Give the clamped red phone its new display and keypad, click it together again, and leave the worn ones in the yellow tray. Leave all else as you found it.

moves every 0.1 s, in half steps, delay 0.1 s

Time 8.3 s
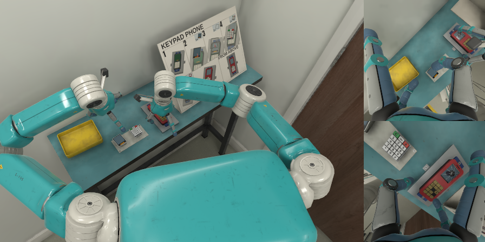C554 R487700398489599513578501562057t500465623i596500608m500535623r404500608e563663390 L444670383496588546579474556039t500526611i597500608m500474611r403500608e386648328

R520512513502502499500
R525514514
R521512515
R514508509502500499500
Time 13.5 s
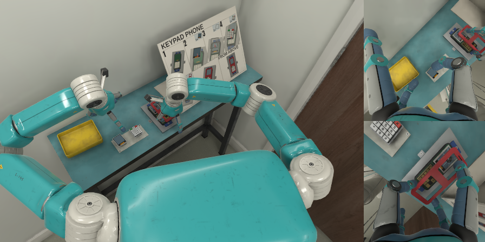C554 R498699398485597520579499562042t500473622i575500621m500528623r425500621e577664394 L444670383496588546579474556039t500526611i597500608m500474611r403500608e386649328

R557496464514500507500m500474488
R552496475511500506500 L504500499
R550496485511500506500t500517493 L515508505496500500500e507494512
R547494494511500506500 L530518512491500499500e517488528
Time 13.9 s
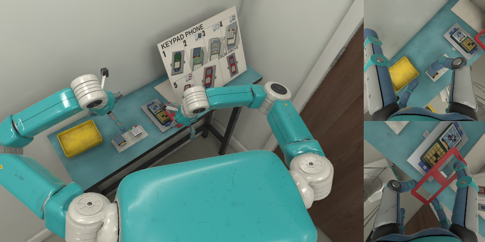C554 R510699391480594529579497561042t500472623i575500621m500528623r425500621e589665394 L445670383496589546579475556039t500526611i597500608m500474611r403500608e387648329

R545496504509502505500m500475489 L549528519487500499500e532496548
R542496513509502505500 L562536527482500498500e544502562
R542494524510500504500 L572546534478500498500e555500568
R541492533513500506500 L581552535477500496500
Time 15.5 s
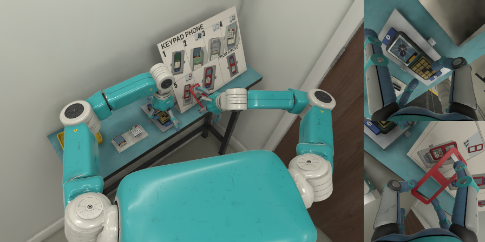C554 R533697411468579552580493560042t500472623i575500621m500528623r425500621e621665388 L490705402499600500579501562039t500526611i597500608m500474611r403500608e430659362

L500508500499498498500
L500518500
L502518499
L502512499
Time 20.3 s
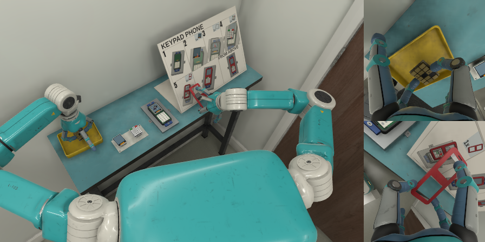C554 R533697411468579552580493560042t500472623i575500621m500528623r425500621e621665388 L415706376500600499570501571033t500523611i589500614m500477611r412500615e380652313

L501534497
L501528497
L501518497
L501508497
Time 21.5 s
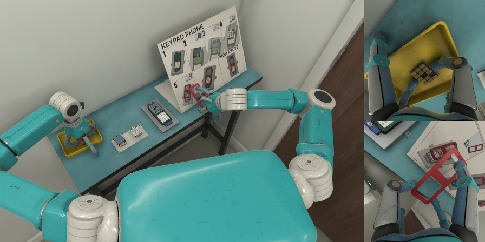C554 R533697411468579552580493560042t500472623i575500621m500528623r425500621e621665388 L415713376500600499570501571040t500527611i589500614m500474611r412500616e380655313

hold
hold
L500480500r499500499
L502462499
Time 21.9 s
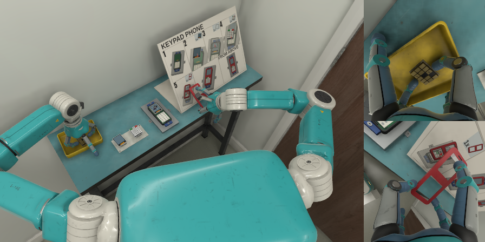C554 R533697411468579552580493560042t500472623i575500621m500528623r425500621e621665388 L415712376500600499570501571040t500527611i589500614m500474611r414500617e380655313

L508456503i502500498r495500496
L516462509i505500496r493500494
L533472519i506500495r494500496
L550478529500502500500i505500496r490500492
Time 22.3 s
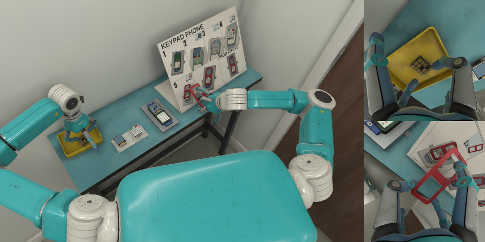C554 R533696411468579552580493560042t500472623i575500621m500528623r425500621e621665388 L418704378500600499570501571040t500527611i593500611m500474611r412500615e381653316

L569486539500504500500r492500494
L581492547500506500500i502500498r496500497
L587498551r498500498
L590500553502504499500
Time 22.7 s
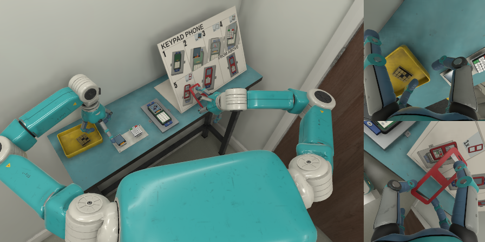C554 R533697411469579552580493560042t500472623i575500621m500528623r425500621e621665388 L435703388500600499573501569040t500527611i595500609m500474611r405500610e389656332

L590500553502506499500r498500498
L590500553500506500500
L590500553500504500500
L590500553502504499500
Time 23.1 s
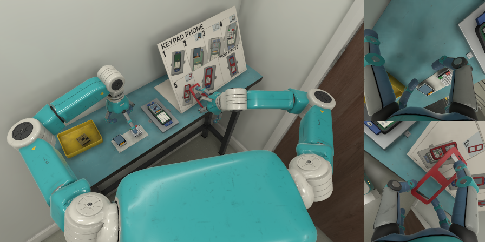C554 R533697411469579552580493560042t500472623i575500621m500528623r425500621e621665388 L454703400500600499575501566040t500527611i596500608m500474611r405500610e404658348

L590500553502506499500
L586500550
L575500543500504500500
L562500536
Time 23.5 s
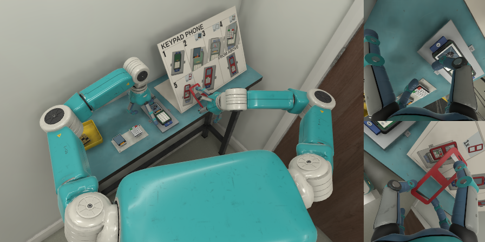C554 R533697412469579552580493560042t500472623i575500621m500528623r425500621e621665388 L472704410500600499577501563040t500527611i596500608m500474611r405500610e422658359

L547498526503502501500
L533498519503502501500
L518498508502502499500
hold
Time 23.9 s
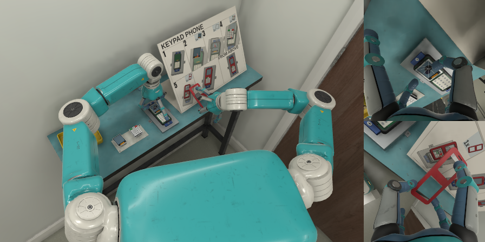C554 R533697411468579552580493560042t500472623i575500621m500528623r425500621e621665388 L480704415500600499578501562040t500527611i596500608m500474611r405500610e430657362

hold
L500496500
hold
hold
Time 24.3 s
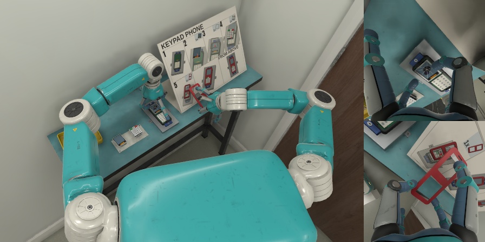C554 R533697411468579552580493560042t500472623i575500621m500528623r425500621e621665388 L480704415500600500578500562040t500527611i596500608m500474611r405500610e430657362

L501506497
L501514497
L499516498
L499512498
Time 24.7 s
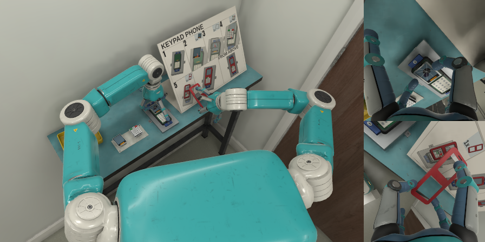C554 R533697411468579552580493560042t500472623i575500621m500528623r425500621e621665388 L480707415500600500578500562040t500527611i596500608m500474611r405500610e430658362

hold
L501500497
hold
L499498498
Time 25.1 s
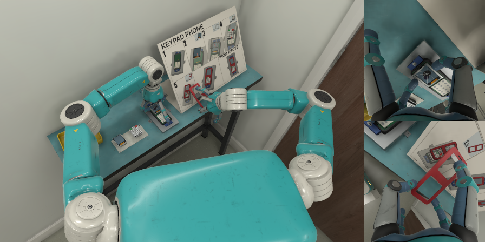C554 R533697411468579552580493560042t500472623i575500621m500528623r425500621e621665388 L480708415500600500578500562040t500527611i596500608m500474611r405500610e430659362

hold
hold
hold
hold
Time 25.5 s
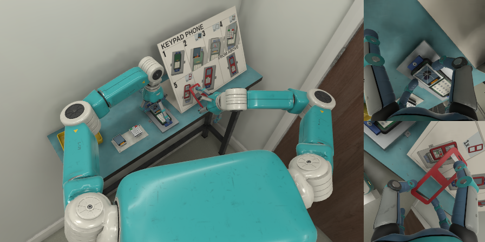C554 R533697411468579552580493560042t500472623i575500621m500528623r425500621e621665388 L480708415500600500578500562040t500527611i596500608m500474611r405500610e430659362

hold
Lt500494500m500505500r498500498
hold
Lm500505500
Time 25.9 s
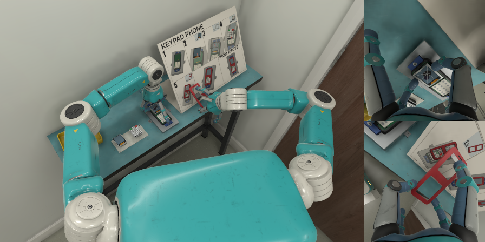C554 R533697411468579552580493560042t500472623i575500621m500528623r425500621e621665388 L480708415500600500578500562035t500524611i596500608m500476611r405500610e430659362

L499498498t500500499m500503499
Lt500497497i499500501m500506496r500500499
Li498500502r501500501
Lt500496498i497500503m500506497r501500501
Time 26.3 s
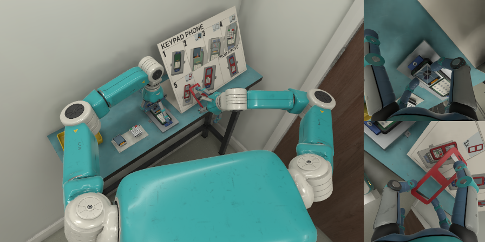C554 R533697411468579552580493560042t500472623i575500621m500528623r425500621e621665388 L480708415500600500578500562034t500524611i595500609m500477611r407500612e430659362

L499496498i496500503m500506498r501500501
Li495500504
L499494498i495500504
Rt500518492m500476490
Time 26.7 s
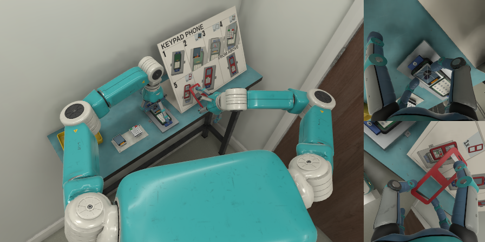C554 R533697411468579552580493560042t500472623i575500621m500528623r425500621e621665388 L480708415500600500578500562034t500525611i591500613m500477611r407500612e430659362

L500494500t500495498i496500503m500506497r502500501
Lt500494497i496500502m500507496r502500502
Lt500493497i496500502m500509496r502500502
L499496498i497500502m500510495r505500503
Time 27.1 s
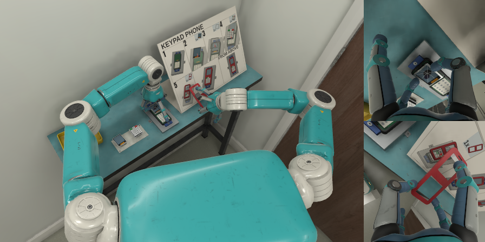C554 R533696411468579552580493560042t500473622i575500621m500528623r425500621e621665388 L480707415500600500578500562034t500524611i585500616m500477611r409500613e430659362

Lt500492496i497500502m500511494r503500502
L499494498
Lt500491495i496500503m500513493
Li495500503r499500500
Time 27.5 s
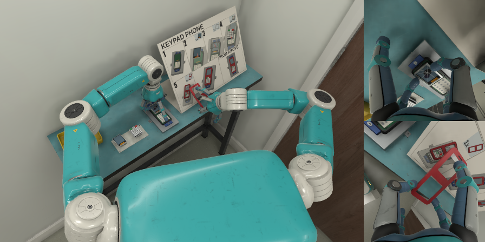C554 R533697411468579552580493560042t500473622i575500621m500528623r425500621e621665388 L480707415500600500578500562034t500524612i583500618m500477611r415500617e430658362

L501496497t500490495m500514492r499500500
hold
hold
L502494499t500490494i497500501r501500500
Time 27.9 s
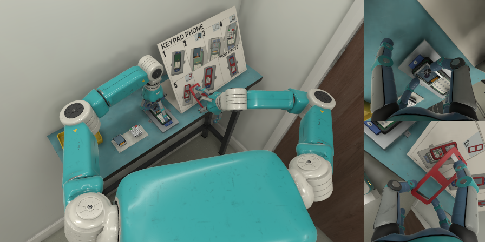C554 R533697411468579552580493560042t500473622i575500621m500528623r425500621e621665388 L480707415500600500578500562034t500524612i579500621m500477611r415500618e430658362

hold
L501494497
L499494498
L499494498
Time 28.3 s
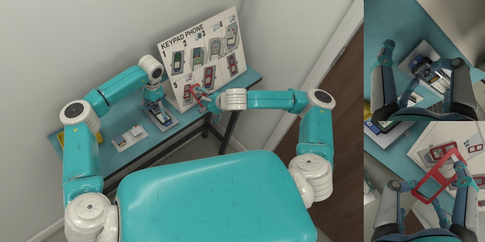C554 R533697411468579552580493560042t500473622i575500621m500528623r425500621e621665388 L480706415500600500578500562034t500524612i576500622m500477611r419500620e430658362

L500494500
L501492497
L501490497
L499490498
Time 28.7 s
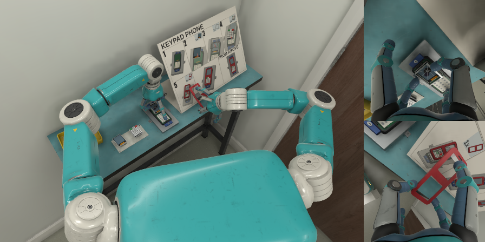C554 R533697411468579552580493560042t500473622i575500621m500528623r425500621e621665388 L480705415500600500578500562034t500524612i576500622m500477611r419500620e430658362

hold
hold
hold
L512496487t500492495i499500500m500511494
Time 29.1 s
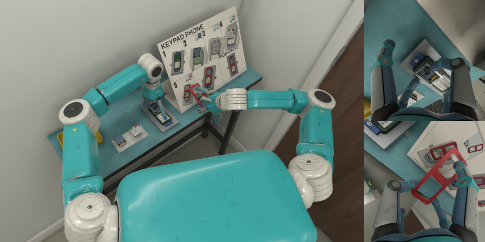C554 R533697411468579552580493560042t500473622i575500621m500528623r425500621e621665388 L480705415500600500578500562034t500524612i576500622m500477611r419500620e430657362

L523496471t500494496m500509495
L530500462t500495497m500508497
L531502460i501500500m500507497
L527504466498500501500t500496497i503500499m500506497r495500497
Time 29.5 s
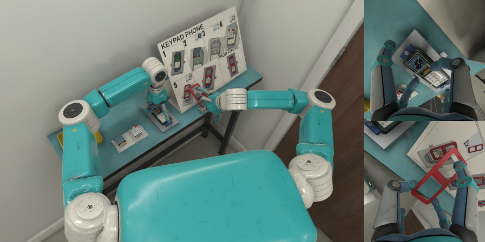C554 R533697411468579552580493560042t500473622i575500621m500528623r425500621e621665388 L485705408500600500578500562034t500524612i575500622m500477612r419500620e429658362

L520504475t500497498i505500498m500505497r494500496
L511502485i505500497r493500495
Li506500497m500505498r494500496
Li505500497m500504498
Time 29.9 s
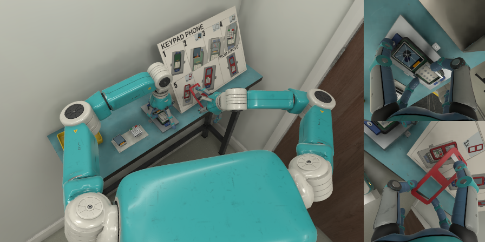C554 R533697411468579552580493560042t500473622i575500621m500528623r425500621e621665388 L488706405500600499578501562034t500524611i581500619m500477612r415500618e430659362

Li505500498r495500496
Li504500498r496500497
L500500500t500498499
L500506500i501500499
L502508499i501500499
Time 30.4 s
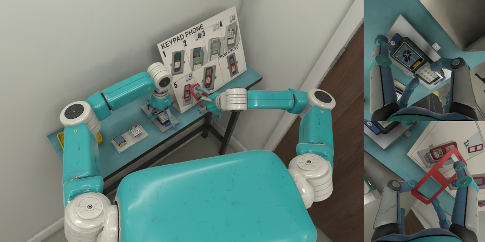C554 R533697411468579552580493560042t500473622i575500621m500528623r425500621e621665388 L488706405500600499578501562034t500524611i586500617m500476612r411500615e430659362

L502506499
Li501500499r498500499
L499498498
hold
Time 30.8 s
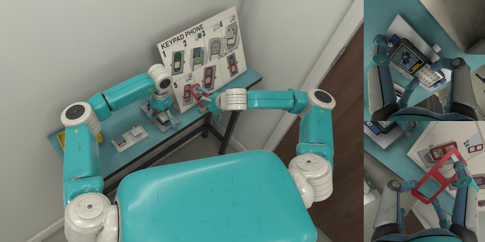C554 R533697411468579552580493560042t500473622i575500621m500528623r425500621e621665388 L488708405500600499578501562034t500524611i587500616m500477611r410500614e430660362

Rt500517493m500475489
Lt500498499m500503499r501500500
Lt500499500m500501500
Lt500501500m500499500r499500500
Lt500502500m500498500r500500501
Lt500504500m500496500
Lt500503500r501500501
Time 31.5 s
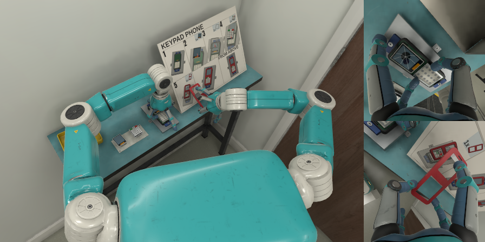C554 R533697411468579552580493560042t500473622i575500621m500528623r425500621e621665388 L488708405500600499578501562037t500526611i587500615m500476611r409500613e430660362

Lt500501500i504500497r498500498
Li506500496
L501494497i506500496r494500495
L502484499i505500496r493500494
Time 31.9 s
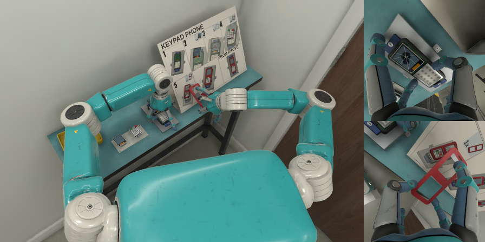C554 R533697411468579552580493560042t500473622i575500621m500528623r425500621e621665388 L488708405500600499578501562041t500527611i592500612m500473611r410500614e430660362

L498474501t500499500i504500497m500501500r495500495
L492476507t500497499i500500499m500504498r499500499
L486484514t500499500i502500499m500501500r499500499
L480492521t500498499i499500501m500503499r501500501
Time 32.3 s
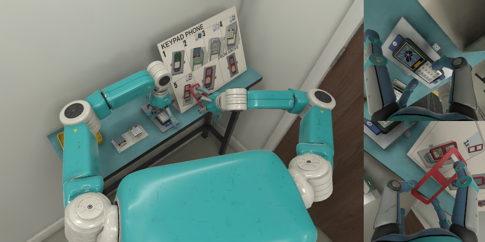C554 R533696411468579552580493560042t500473622i575500621m500528623r425500621e621665388 L487704406500600499578501562038t500526611i594500610m500475611r405500609e430658362

L478498526t500499500i502500499m500500501r499500499
L480502525
L482504520
L489500511
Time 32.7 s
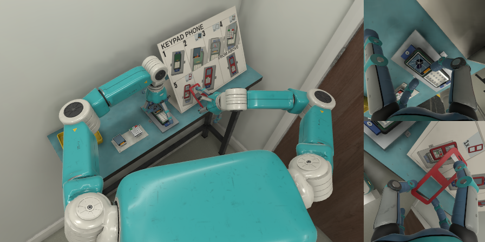C554 R533697411468579552580493560042t500473622i575500621m500528623r425500621e621665388 L482705412500600499578501562036t500525611i596500609m500475611r404500609e430657362

hold
L502498499502500499500t500501500
L501498497
hold
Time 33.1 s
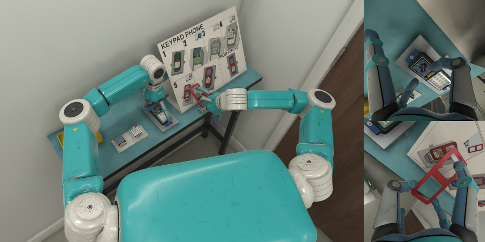C554 R533697411468579552580493560042t500473622i575500621m500528623r425500621e621665388 L482705413500600499578500562037t500525611i596500609m500475611r404500608e430657362

L499498498
L502506499
L502514499
L499516498
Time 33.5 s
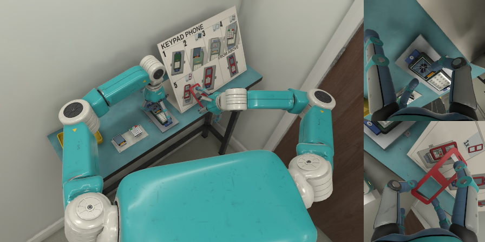C554 R533697411468579552580493560042t500473622i575500621m500528623r425500621e621665388 L482706413500600500578500562037t500526611i596500609m500475611r404500608e430658362

L499514498
hold
hold
hold
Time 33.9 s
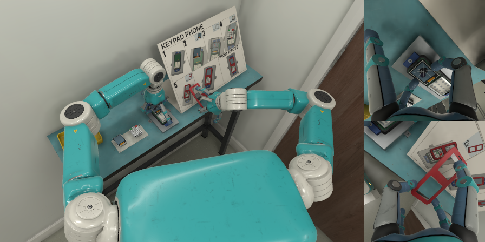C554 R533697411468579552580493560042t500473622i575500621m500528623r425500621e621665388 L481709413500600499578500562037t500526611i596500609m500475611r404500608e430659362

Lt500495500m500505500
hold
Lm500505500
Lt500500499m500502499
Lt500498498i499500501m500505497r503500502
Li497500502r505500504
L499496498t500496499i496500503m500505498r505500504
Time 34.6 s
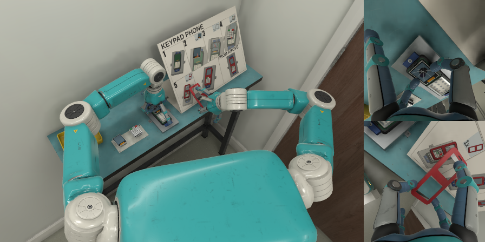C554 R533697411468579552580493560042t500473622i575500621m500528623r425500621e621665388 L482709413500600499578500562031t500523610i595500610m500478610r406500610e430659362

L499492498t500497499i496500503
L499486498i495500504r504500503
L501482497t500496498i495500504m500506497r504500503
L501484497t500495498i494500504m500507497r505500504
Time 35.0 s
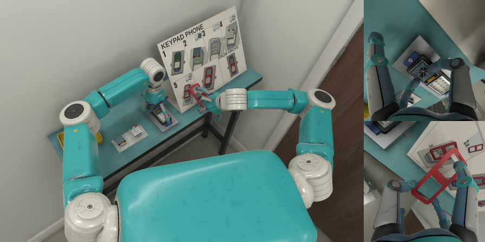C554 R533697411468579552580493560042t500473622i575500621m500528623r425500621e621665388 L481707413500600500578500562031t500523611i590500614m500478611r410500613e430658362

Li495500503m500508496r506500504
L500494500t500494497i495500503m500509496r506500504
Li494500503r506500503
Li494500503r506500503
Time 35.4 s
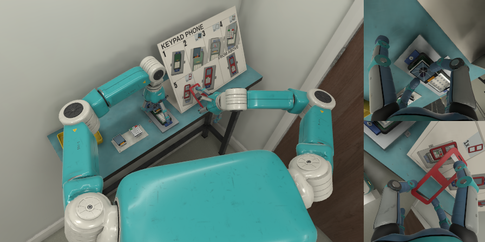C554 R533697411468579552580493560042t500473622i575500621m500528623r425500621e621665388 L481706413500600500578500562031t500522611i584500618m500478611r416500618e430658362

Li494500503r506500503
L499496496i495500502r505500503
L485496489t500496498m500507497
L468494478i499500500m500506497r501500501
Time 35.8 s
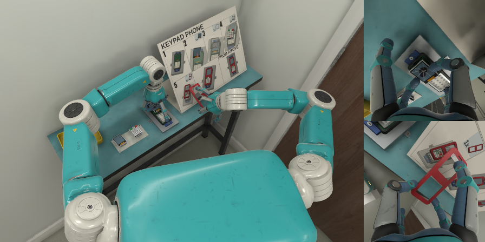C554 R533697411468579552580493560042t500473622i575500621m500528623r425500621e621665388 L481706412500600500578500562031t500522611i577500621m500478611r422500621e428658362

L449492469500498500500t500497499i503500499m500505498r498500499
L435490461500496500500i506500498m500504498r495500497e434508468
L423488453500496500500i507500497r494500497
L415488448500496500500t500498498i506500497m500503498r494500496
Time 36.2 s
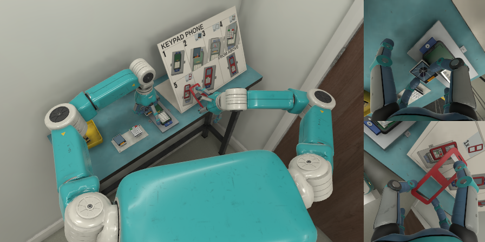C554 R533697411468579552580493560042t500473622i575500621m500528623r425500621e621665388 L471705407500600500577500563031t500522612i579500620m500478611r421500621e419658357

L410490446498496501500i505500497r495500497
L410490446498496501500t500498499i504500497r496500497
L410492446500496500500i503500498m500503499r496500498
L410494446500496500500i503500498r497500498
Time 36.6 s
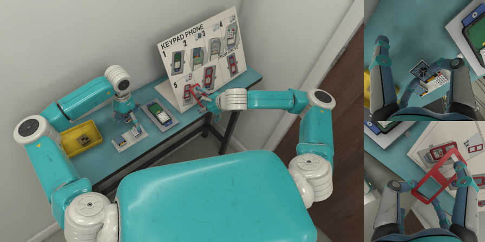C554 R533697412468579552580493560042t500473622i575500621m500528623r425500621e621665388 L450703395500600500575500566031t500522611i586500616m500478611r414500616e397658341

L408496446498496501500
L408496446498496501500r499500499
L410498446500494500500i501500499
L415500448
